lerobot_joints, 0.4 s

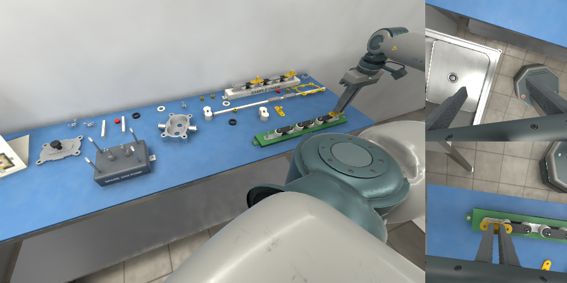R joints 80 122 -86 89 -85 85 -7, 144 -828 73, 0 0 -100, 42 91 0, 10. L joints -10 120 23 108 122 -91 27, 451 474 307, 0 0 -100, 0 -100 0, 128. Torso joints 686. Base. Head -44 49. Camera 107 -55 527, 46 -45 -76, -70 -72 0
{"right_j1.pos": 80.0, "right_j2.pos": 121.6, "right_j3.pos": -86.3, "right_j4.pos": 89.5, "right_j5.pos": -84.7, "right_j6.pos": 85.4, "right_j7.pos": -7.4, "right_grip.pos": 8, "left_j1.pos": -9.6, "left_j2.pos": 120.4, "left_j3.pos": 23.4, "left_j4.pos": 107.7, "left_j5.pos": 122.1, "left_j6.pos": -91.4, "left_j7.pos": 27.1, "left_grip.pos": 100, "t1.pos": 685.8, "forward.pos": 0.0, "left.pos": 0.0, "turn_left.pos": 0.0, "pan.pos": -44.3, "tilt.pos": 49.4}

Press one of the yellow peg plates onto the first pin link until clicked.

{"right_j1.pos": 80.2, "right_j2.pos": 121.5, "right_j3.pos": -87.5, "right_j4.pos": 89.5, "right_j5.pos": -84.8, "right_j6.pos": 84.3, "right_j7.pos": -7.3, "right_grip.pos": 0, "left_j1.pos": -9.6, "left_j2.pos": 120.4, "left_j3.pos": 23.4, "left_j4.pos": 107.7, "left_j5.pos": 122.1, "left_j6.pos": -91.4, "left_j7.pos": 27.1, "left_grip.pos": 100, "t1.pos": 685.9, "forward.pos": 0.3, "left.pos": 0.0, "turn_left.pos": 0.0, "pan.pos": -44.1, "tilt.pos": 49.4}
